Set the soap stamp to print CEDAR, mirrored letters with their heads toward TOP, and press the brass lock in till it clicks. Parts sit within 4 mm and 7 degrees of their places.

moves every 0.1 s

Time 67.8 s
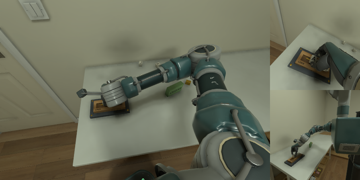C552 R458625334474597500483496599012t515529624i515567625m506544563r490542556l478541551e554566334 E471552

R503504494513498502500t500513496m500501500r499501499l500501500
R500504496507499501500
R499503496
R500502496
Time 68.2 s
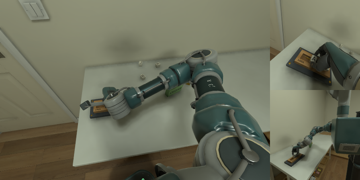C552 R459626334472595511482483597012t514529624i515567625m506545563r490543556l478542551e554569333 E471552

R500501498497500499500
R500503500494500499500
R500504502492500499500
R500504503491500499500
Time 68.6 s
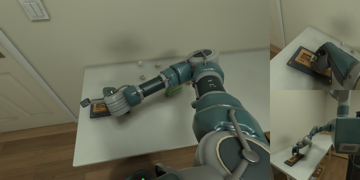C552 R459627333473596506482489598012t514529624i515567625m506545563r489543556l478542551e555569333 E471552

R501503502493500499500
R501502501
hold
R500501499
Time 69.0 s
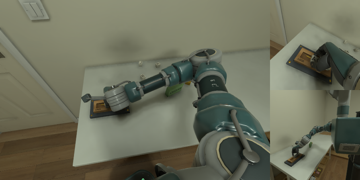C552 R460629334473596498482497598012t514529624i515567625m506545563r489543556l478542551e556568333 E471552

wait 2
Rt500506499i501493499
Rt500499500i500499500
Ri500501500
Rt500498500i500502500
Rt500498500i500502500
Rt500497500i500503500
